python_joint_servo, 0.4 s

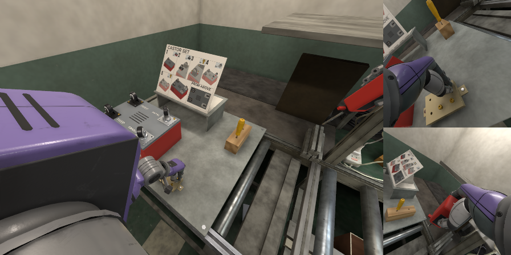R joints 102 44 -77 82 92 -48 -2, 614 -122 467, 27 22 -94, 72 60 35, 35, tips 19 19 125, 24 70 125, 7 69 125, -10 44 56. L joints -19 30 2 117 19 -50 14, 298 288 33, 0 0 -100, -100 2 0, 1, tips 16 -36 125, 21 -49 125, 4 -54 126, -12 -47 121. Torso joints 528. Base. Head 37 44. Camera 83 50 649, 58 44 -69, 60 -80 0
right.servo_j([1.787, 0.763, -1.336, 1.424, 1.597, -0.834, -0.043])
right.gripper.move(0.035)
right.move_thumb(0.019, 0.019, 0.125)
right.move_index(0.024, 0.070, 0.125)
right.move_middle(0.007, 0.069, 0.125)
right.move_ring(-0.010, 0.044, 0.056)
left.servo_j([-0.324, 0.532, 0.035, 2.049, 0.334, -0.876, 0.248])
left.gripper.move(0.001)
left.move_thumb(0.016, -0.036, 0.125)
left.move_index(0.021, -0.049, 0.125)
left.move_middle(0.004, -0.054, 0.126)
left.move_ring(-0.012, -0.047, 0.121)
torso.move(0.528)
base.move(0.000, 0.000, 0.000)
head.move(0.648, 0.760)

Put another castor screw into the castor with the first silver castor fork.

right.servo_j([1.788, 0.763, -1.335, 1.424, 1.598, -0.835, -0.043])
right.gripper.move(0.021)
right.move_thumb(0.021, 0.060, 0.109)
right.move_index(0.022, 0.051, 0.119)
right.move_middle(0.005, 0.049, 0.117)
left.servo_j([-0.324, 0.531, 0.034, 2.047, 0.334, -0.874, 0.248])
left.gripper.move(0.004)
left.move_thumb(0.016, -0.033, 0.125)
left.move_index(0.021, -0.053, 0.126)
left.move_middle(0.003, -0.057, 0.126)
left.move_ring(-0.012, -0.049, 0.121)
